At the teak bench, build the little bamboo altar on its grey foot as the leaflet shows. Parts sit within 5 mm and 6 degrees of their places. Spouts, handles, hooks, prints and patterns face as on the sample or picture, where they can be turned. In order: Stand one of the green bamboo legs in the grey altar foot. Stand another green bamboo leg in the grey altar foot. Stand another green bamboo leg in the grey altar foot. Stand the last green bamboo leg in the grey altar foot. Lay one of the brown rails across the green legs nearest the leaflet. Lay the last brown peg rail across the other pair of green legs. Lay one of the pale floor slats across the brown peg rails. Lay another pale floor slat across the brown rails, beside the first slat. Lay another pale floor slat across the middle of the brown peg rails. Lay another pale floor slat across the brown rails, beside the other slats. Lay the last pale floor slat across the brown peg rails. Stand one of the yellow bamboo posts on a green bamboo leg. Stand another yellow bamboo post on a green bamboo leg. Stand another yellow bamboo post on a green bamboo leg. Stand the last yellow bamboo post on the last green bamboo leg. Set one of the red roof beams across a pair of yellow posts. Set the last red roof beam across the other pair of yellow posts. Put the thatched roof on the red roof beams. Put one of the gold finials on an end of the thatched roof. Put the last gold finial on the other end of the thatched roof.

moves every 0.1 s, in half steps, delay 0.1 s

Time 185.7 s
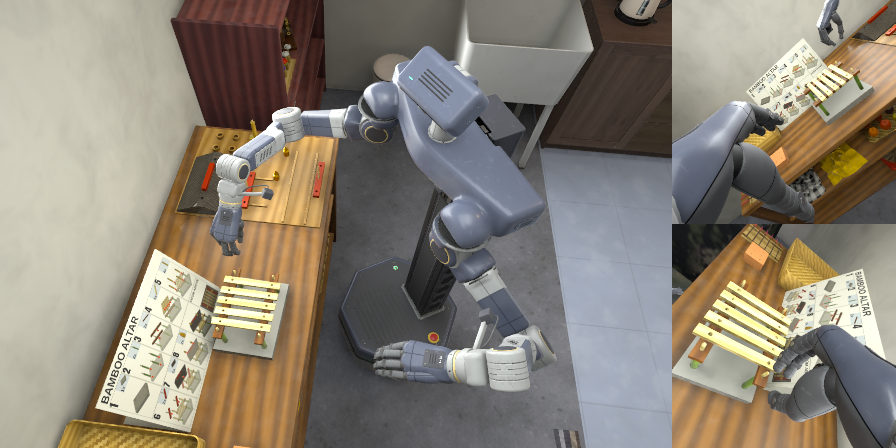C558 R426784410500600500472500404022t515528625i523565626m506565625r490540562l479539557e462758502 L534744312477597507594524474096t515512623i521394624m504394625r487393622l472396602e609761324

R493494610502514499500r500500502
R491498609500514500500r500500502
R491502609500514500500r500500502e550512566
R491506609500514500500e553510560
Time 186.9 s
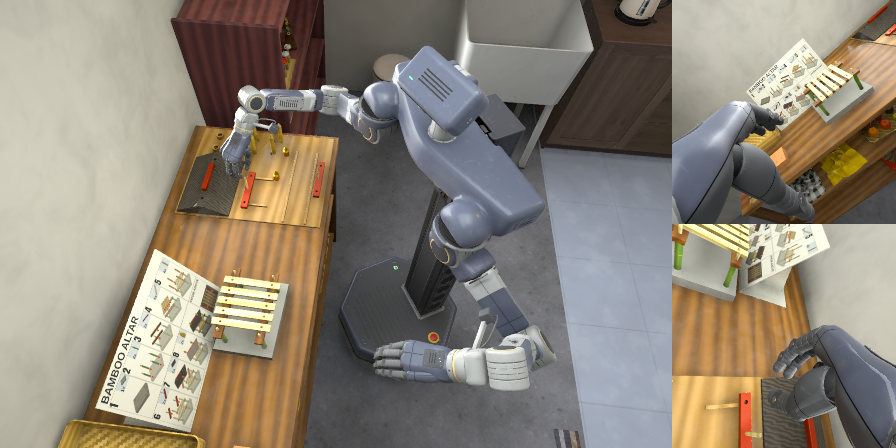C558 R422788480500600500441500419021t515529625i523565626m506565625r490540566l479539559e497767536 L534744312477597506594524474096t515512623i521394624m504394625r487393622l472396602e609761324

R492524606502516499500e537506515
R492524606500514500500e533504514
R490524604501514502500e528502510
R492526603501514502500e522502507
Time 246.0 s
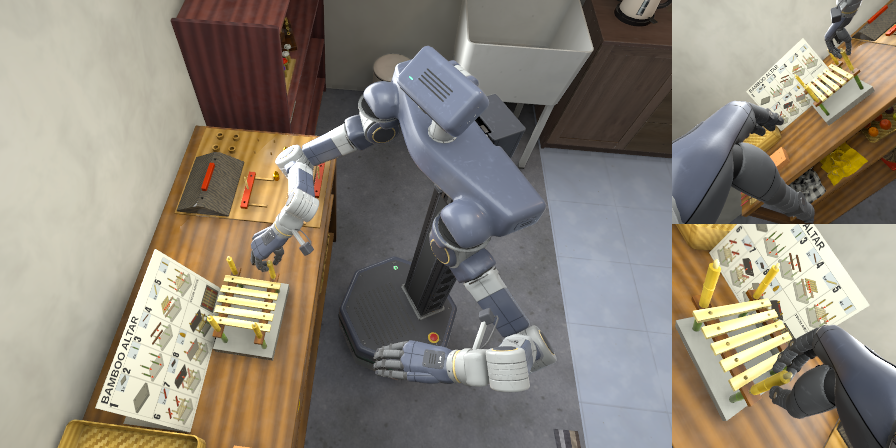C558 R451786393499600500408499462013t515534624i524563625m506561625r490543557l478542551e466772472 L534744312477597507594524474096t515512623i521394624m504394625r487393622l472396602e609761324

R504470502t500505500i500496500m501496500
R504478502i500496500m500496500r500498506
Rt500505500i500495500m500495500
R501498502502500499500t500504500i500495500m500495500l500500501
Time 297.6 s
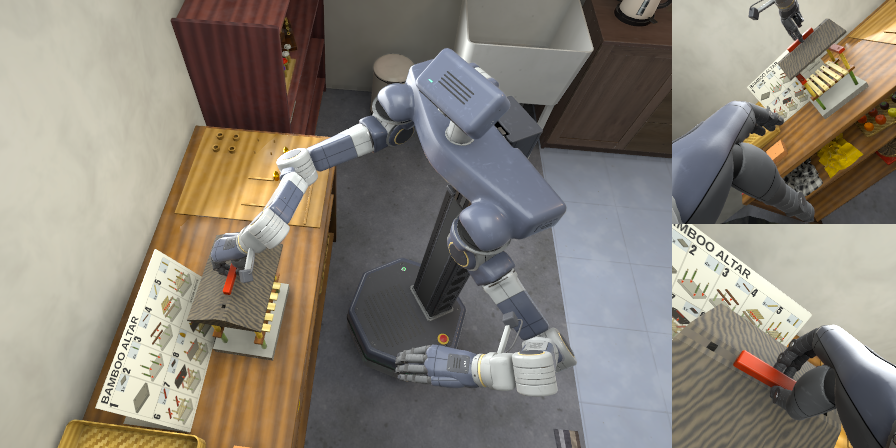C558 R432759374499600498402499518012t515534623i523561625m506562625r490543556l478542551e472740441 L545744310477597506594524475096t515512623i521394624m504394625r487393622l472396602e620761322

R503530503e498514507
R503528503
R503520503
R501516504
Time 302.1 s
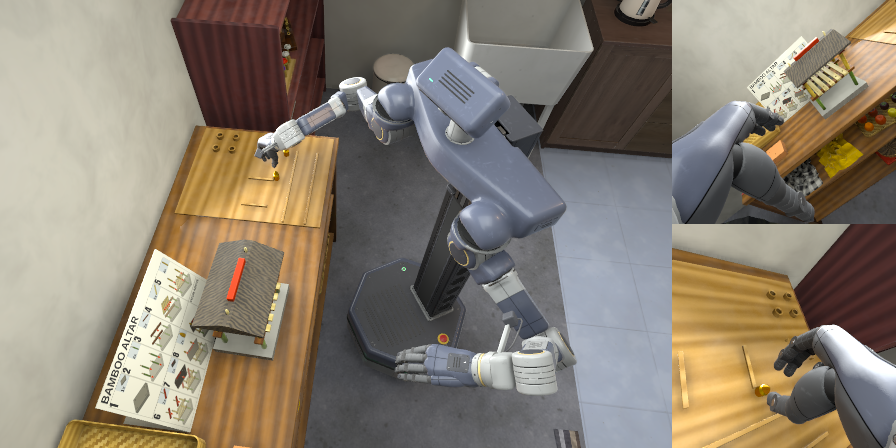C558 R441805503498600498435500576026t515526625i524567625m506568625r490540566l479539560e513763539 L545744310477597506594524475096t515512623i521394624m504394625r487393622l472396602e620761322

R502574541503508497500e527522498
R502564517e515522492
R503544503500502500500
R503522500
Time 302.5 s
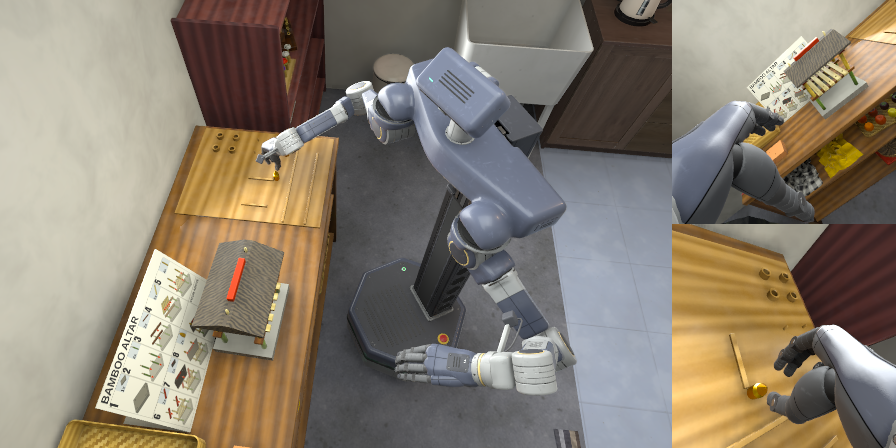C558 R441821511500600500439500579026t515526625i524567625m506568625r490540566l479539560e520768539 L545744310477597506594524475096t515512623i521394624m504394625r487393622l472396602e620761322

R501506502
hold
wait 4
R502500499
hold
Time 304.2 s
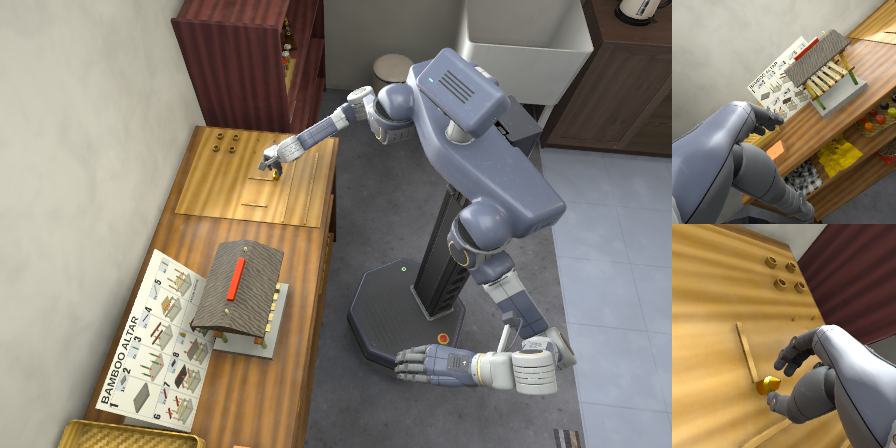C558 R442829511500600500439500579026t515526625i524567625m506568625r490540566l479539560e521772536 L545744310477597506594524475096t515512623i521394624m504394625r487393622l472396602e620761322

R501512502t500505500i500497501m500496501e497498500
R503506500t500506500i500490501m500489501
Rt500506500i500490500m500490500
R501500502t500505499
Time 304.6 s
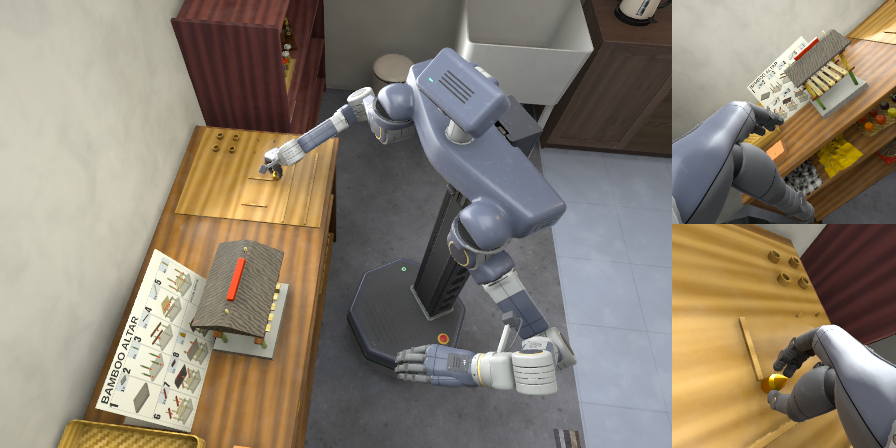C558 R442832511500600500439500579020t515529625i524564626m506564626r490540566l479539560e521772536 L545744310477597506594524475096t515512623i521394624m504394625r487393622l472396602e620761322

hold
Rt500505498i499498499m500498499
Rt501507498i499496499m500496498r500500497l501500498
Rt501508498
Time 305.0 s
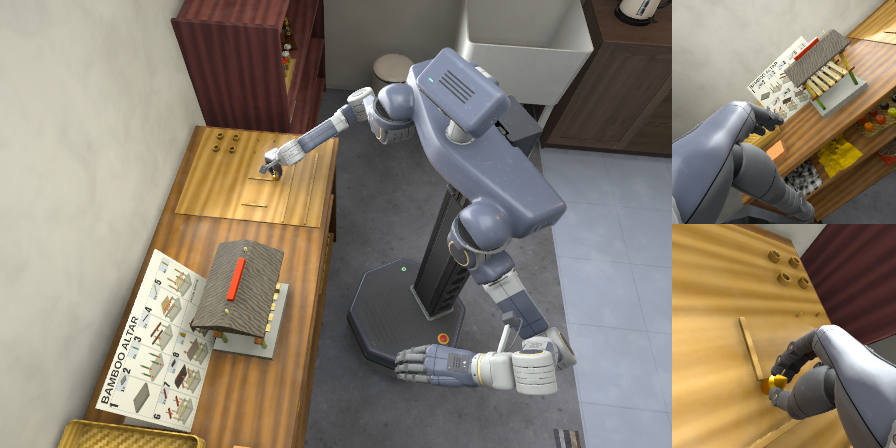C558 R442832511500600500439500579011t515532624i524558625m506558626r490540566l479539560e522773536 L545744310477597506594524475096t515512623i521394624m504394625r487393622l472396602e620761322

Rr500500497l501500497
R503498500r500500497l501500497
R503490500r500500497
R500476500500498500500r500500497l500500498
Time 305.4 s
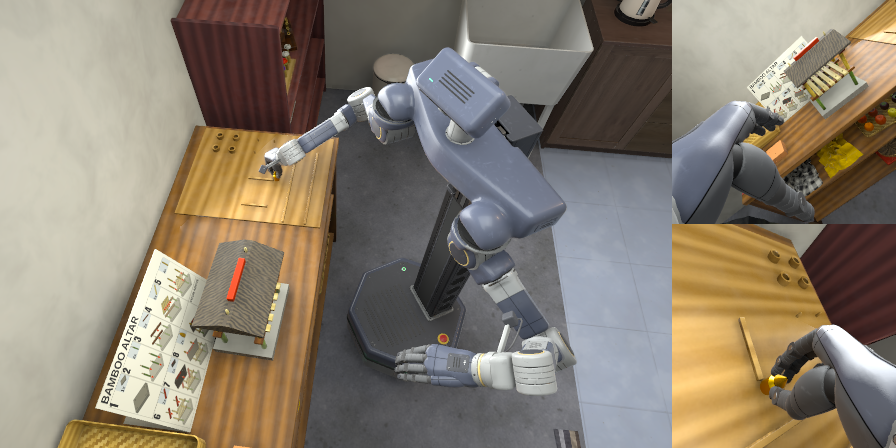C558 R442832511500600500439500579010t515533624i524558626m507558625r490540562l479539556e522772536 L545744310477597506594524475096t515512623i521394624m504394625r487393622l472396602e620761322

R500448497500494500500i499496498r500500497l500500498
R501422489500490500500e493470517
R502406475498486501500r500501498l500501498e483462517
R501402462497482503500e476464513
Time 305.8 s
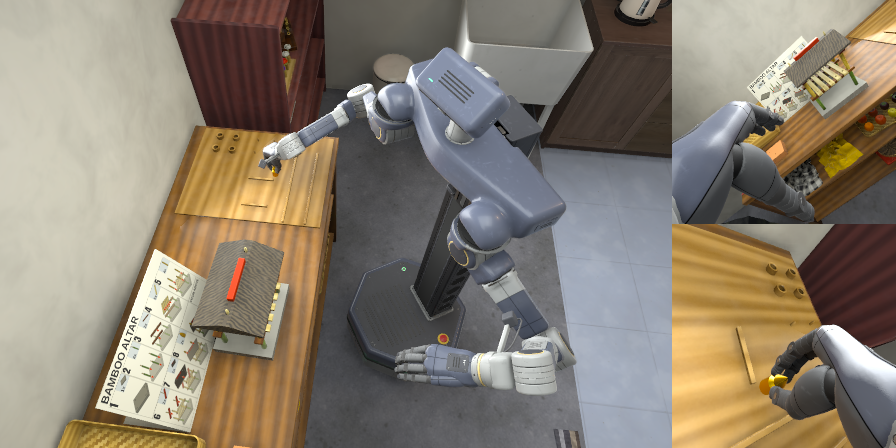C558 R441822509500600500436500577009t515533624i524557625m507558625r490539559l479539554e521769538 L545744310477597506594524475096t515512623i521394624m504394625r487393622l472396602e620761322

R499406450497482503500e467468505
R498412440495482504500i499496499r499501499l500501499e459468499
R499418432495480504500
R499422426494478505500
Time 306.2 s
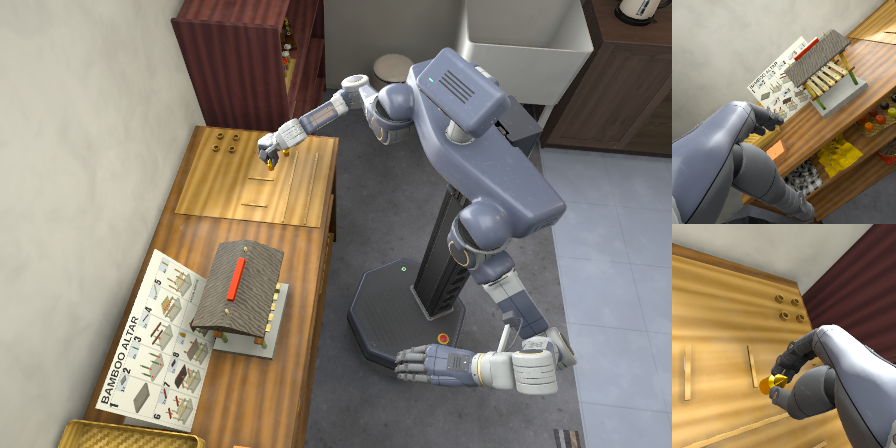C558 R441801499497600498426500567009t515533624i524558625m507558625r490541558l479540552e514761540 L545744310477597506594524475096t515512623i521394624m504394625r487393622l472396602e620761322

R498428422493478504500r500501499l500501499
R498432419491478505500e444478475
R497436415491478505500e440472470
R497440412491478505500r500502499e437472465
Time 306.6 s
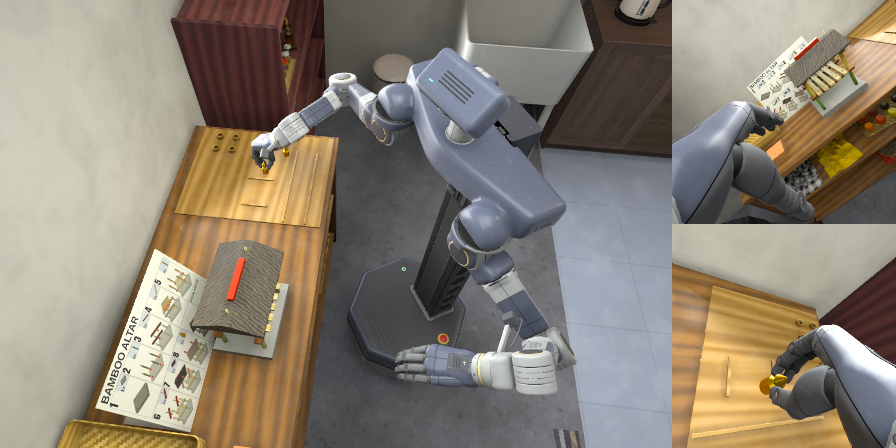C558 R439785481495600492416500554009t515533624i524558625m507558625r490542557l478542551e502757536 L545744310477597506594524475096t515512623i521394624m504394625r487393622l472396602e620761322

R498446409491478502500e437474462
R498448409491476502500
R496450408494476502500
R496452405496476501500
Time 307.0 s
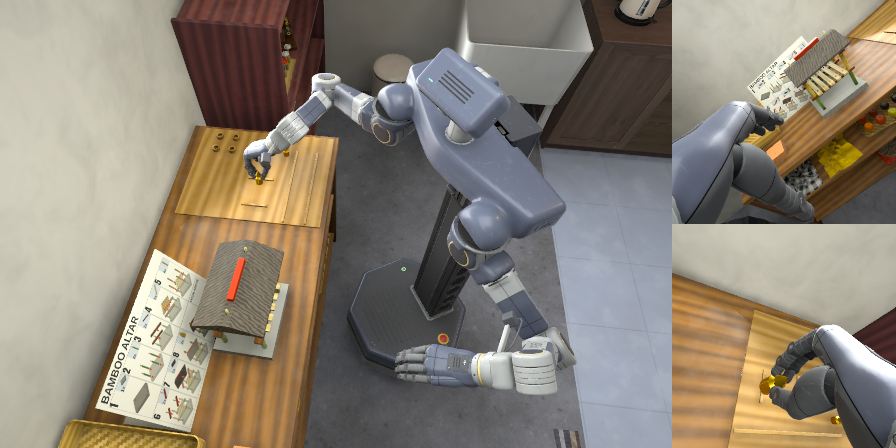C558 R438773461494599485408500539009t515533624i524558625m507558625r490543556l478542551e488750528 L545744310477597506594524475096t515512623i521394624m504394625r487393622l472396602e620761322

R496454405496476501500e444464432
R495458403498476501500e449460436
R497460402501476502500e451460423
R497462399503476500500e456464419
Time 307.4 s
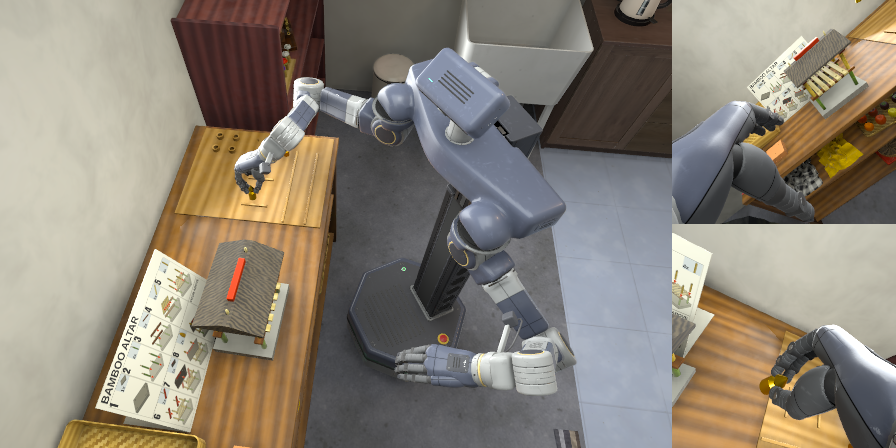C558 R436763440496598483402500522009t515533624i524558625m507558625r490543556l478542551e475743515 L545744310477597506594524475096t515512623i521394624m504394625r487393622l472396602e620761322

R497464399504478499500e462460414
R497466399506478500500e469462410
R495468398507476502500e476464409
R495470398507476502500e485464407
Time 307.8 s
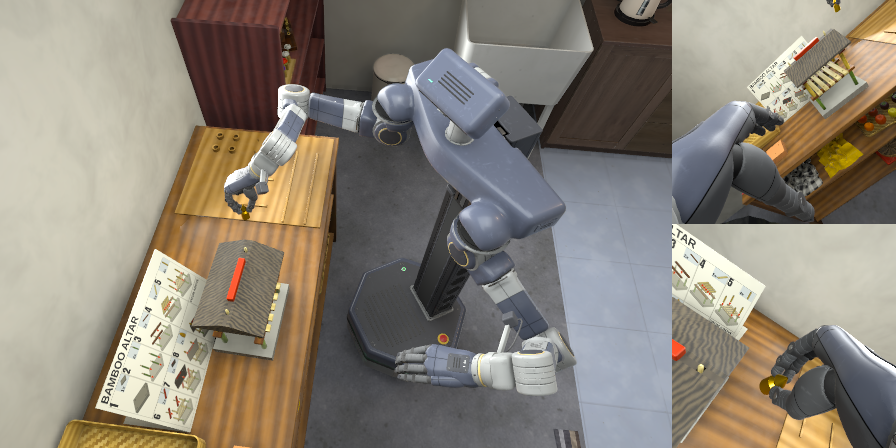C558 R434756417500599486400500505009t515533624i524558625m507558625r490543556l478542551e466734496 L545744310477597506594524475096t515512623i521394624m504394625r487393622l472396602e620761322

R497474396507478502500e492464406
R497476396507480502500
R496478395507480502500
R497482396505480503500
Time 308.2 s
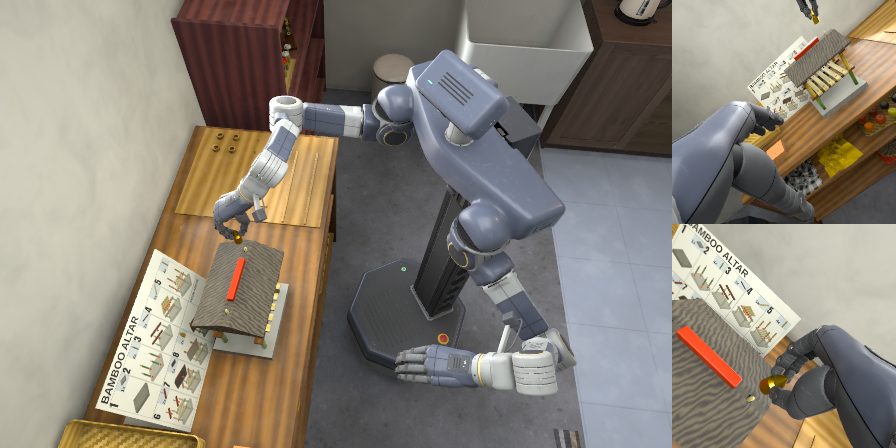C558 R432750394501600493401500487009t515533624i524558625m507558625r490543556l478542551e463727475 L545744310477597506594524475096t515512623i521394624m504394625r487393622l472396602e620761322

R497486396504480502500e520478405
R494492396503480503500e528480404
R494500396503482503500e537488406
R495512400501484502500e544496408
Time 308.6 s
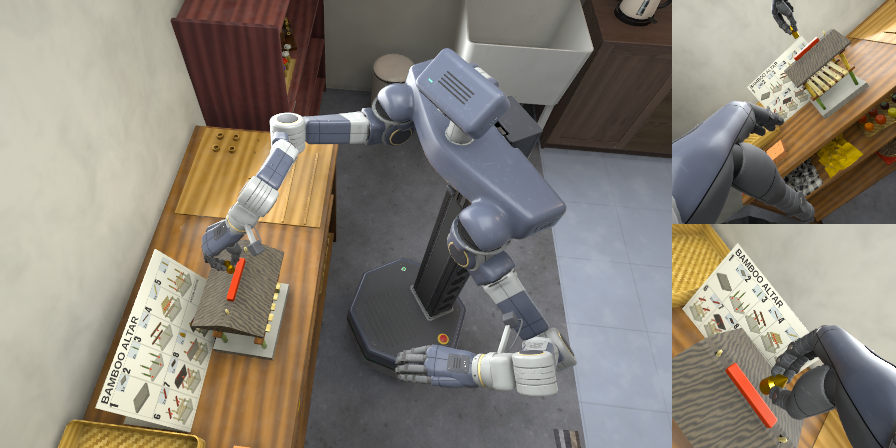C558 R430747371501600498404501472009t515533624i524558625m507558625r490543556l478542551e467721453 L545744310477597506594524475096t515512623i521394624m504394625r487393622l472396602e620761322

R497524420500486503500
R498534449498490501500
R497530479498494501500
R497520497
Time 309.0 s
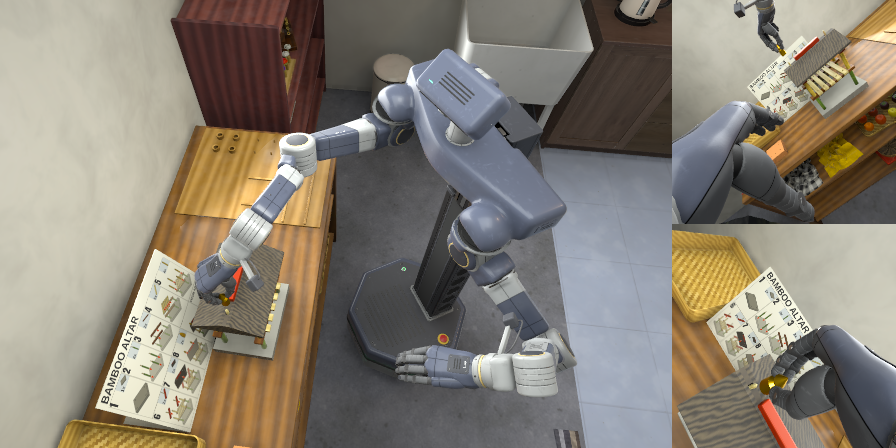C558 R429751352501600499407501462009t515533624i524558625m507558625r490543556l478542551e474722437 L545745310477597506594524475096t515512623i521394624m504394625r487393622l472396602e620761322

R500508503
hold
hold
hold
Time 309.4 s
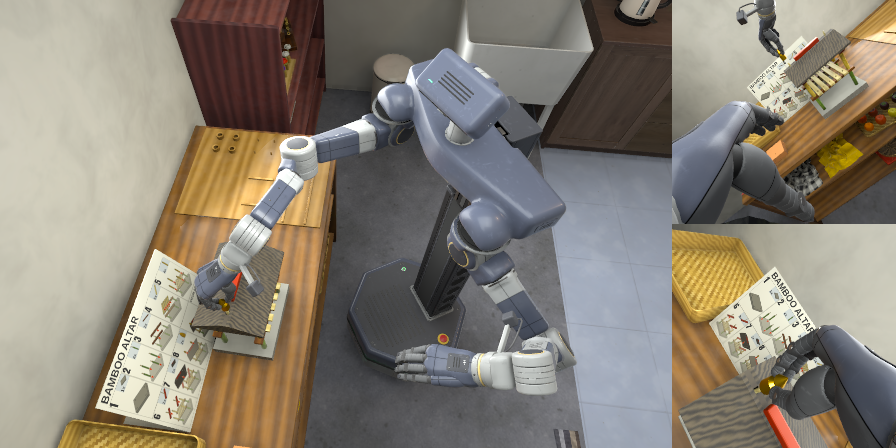C558 R428754352501600499408500461009t515533624i524558625m507558625r490543556l478542551e474723436 L545744310477597506594524475096t515512623i521394624m504394625r487393622l472396602e620761322

hold
hold
R501498507
hold
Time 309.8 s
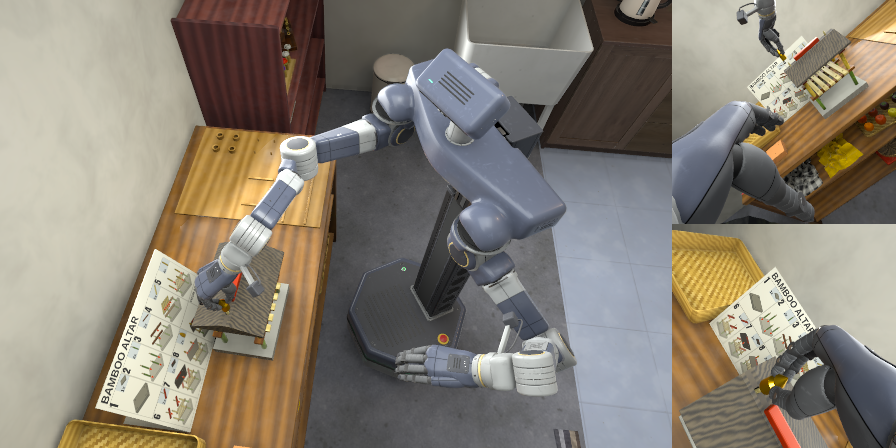C558 R428754351500600499408500461009t515533624i524558625m507558625r490543556l478542551e474723436 L545744310477597506594524475096t515512623i521394624m504394625r487393622l472396602e620761322

hold
hold
R501502504498500501500
R501506504
R500512506498500504500
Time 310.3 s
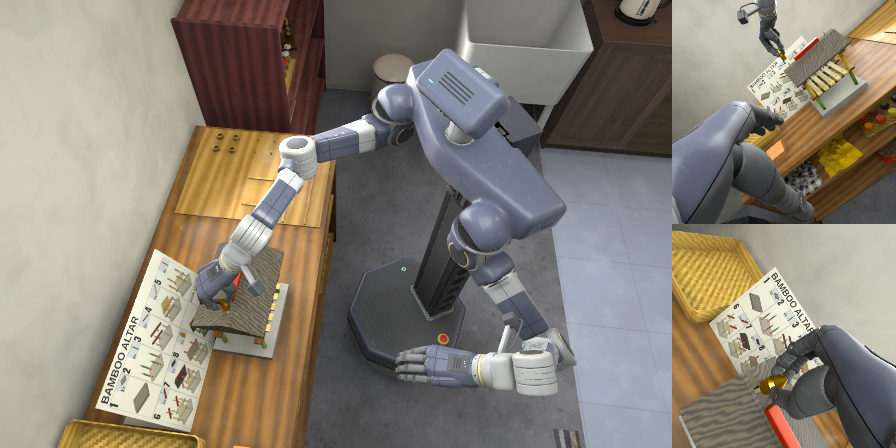C558 R428755352500600498408499461009t515533624i524558625m507558625r490543556l478542551e474724437 L545744310477597506594524475096t515512623i521394624m504394625r487393622l472396602e620761322

R500516506500500506500
R500518506500500506500
R501516504
R501516504
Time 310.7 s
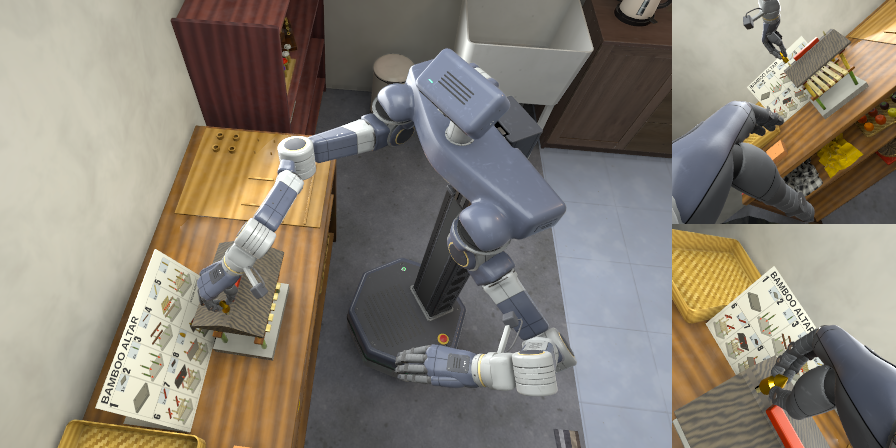C558 R428758352496600498408496461009t515533624i524558625m507558625r490543556l478542551e473726439 L545744310477597506594524475096t515512623i521394624m504394625r487393622l472396602e620761322

R501514504
R501510504
R503508503
hold
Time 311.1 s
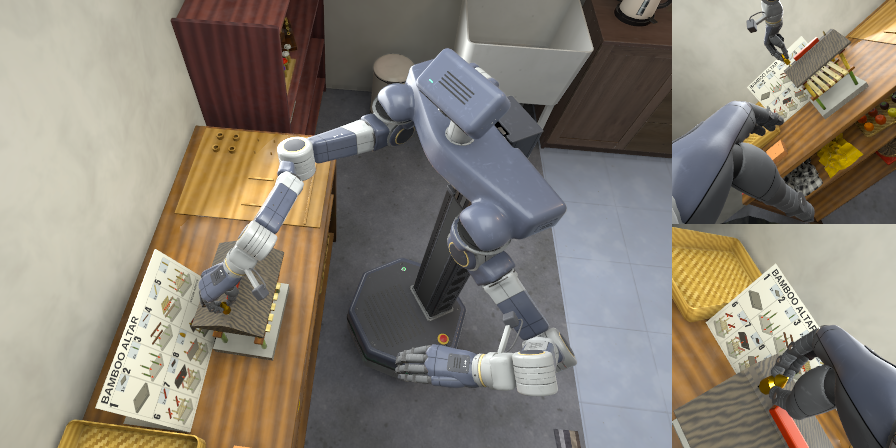C558 R428761352496600498408496461009t515533624i524557625m507558625r490543556l478542551e472728440 L545744310477597506594524475096t515512623i521394624m504394625r487393622l472396602e620761322

R501506502500500500500
R500504503
hold
hold
R501506504
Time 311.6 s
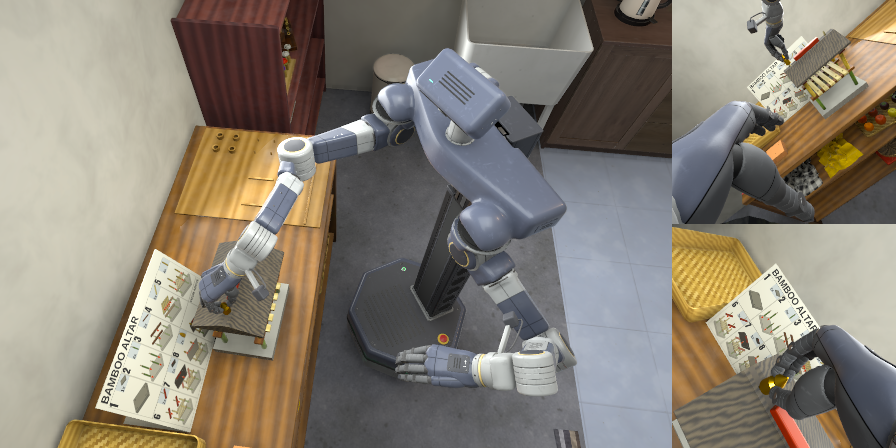C558 R428761352496600498408495461009t515533624i524557625m507558625r490543556l478542551e472728439 L545744310477597506594524475096t515512623i521394624m504394625r487393622l472396602e620761322

R501508504t500507498i500497499
R503512503
R503518503501500502500
R501522502
